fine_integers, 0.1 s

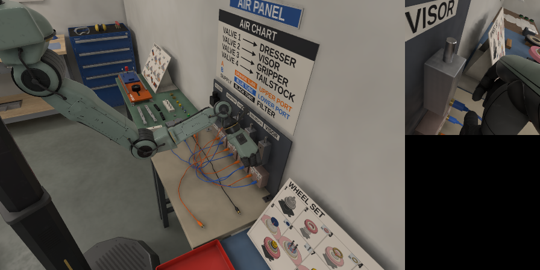R 595 -454 173, 26 -11 -96, -39 -92 0, 10, tips 22 36 129, 23 77 130, 8 53 89, -14 49 79. Base. Camera -123 -789 889, 61 52 -60, 65 -76 1
59539,-45362,17350,29917,-6070,4357,1017,2199,3570,12858,2337,7741,13011,807,5253,8903,-1365,4861,7930,0,0,0

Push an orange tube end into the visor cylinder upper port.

57038,-44499,17609,29737,-6662,4329,991,2192,3540,12833,2312,7752,13014,805,5269,8925,-1362,4851,7912,-10,0,-1
